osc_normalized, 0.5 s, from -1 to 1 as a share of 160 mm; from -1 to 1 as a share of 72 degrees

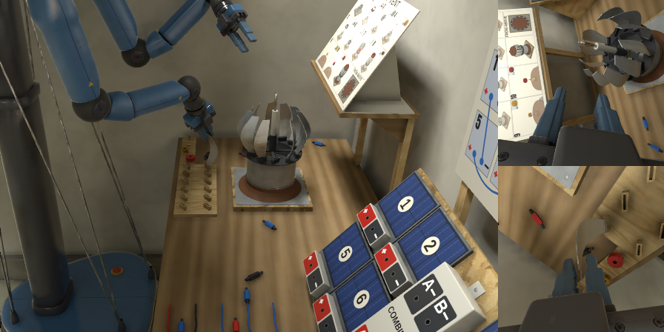R 439 125 144, 25 39 -89, -69 -58 -44, 15. L 567 158 448, 52 -62 -59, -48 36 -80, 38. Base. Camera 451 -1423 893, 8 87 -49, 100 -6 4

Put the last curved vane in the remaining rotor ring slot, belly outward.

[0.004, 0.006, -0.019, 0.000, 0.000, 0.000, 1.00, 0.000, 0.000, 0.000, 0.000, 0.000, 0.000, 0.20, 0.000, 0.000, 0.000]
